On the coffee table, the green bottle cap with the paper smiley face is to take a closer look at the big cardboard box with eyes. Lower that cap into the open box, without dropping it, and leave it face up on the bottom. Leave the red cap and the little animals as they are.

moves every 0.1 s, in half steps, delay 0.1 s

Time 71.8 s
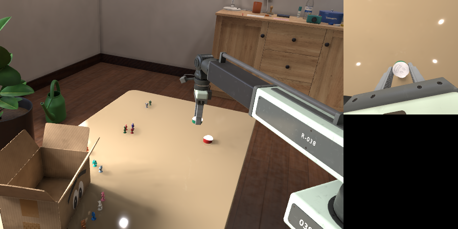C526 R538652560500600500499500600047e548585537

R500442500e499456498
R500442500e499456498
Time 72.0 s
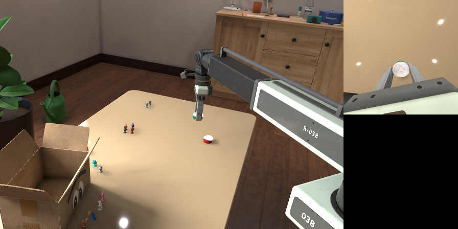C526 R538647560500600500499500600047e548580537

R500442500e499456498
R500442500e499456498
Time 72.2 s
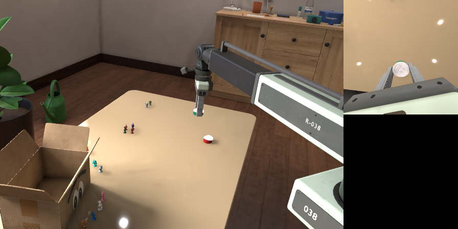C526 R538642560500600500499500600047e548575537

R500442500e499456498
R500442500e499456498
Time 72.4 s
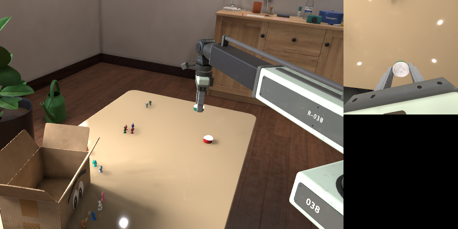C526 R538635560500600500499500600047e548567537

R500444500e499456498
R500444500e499456498
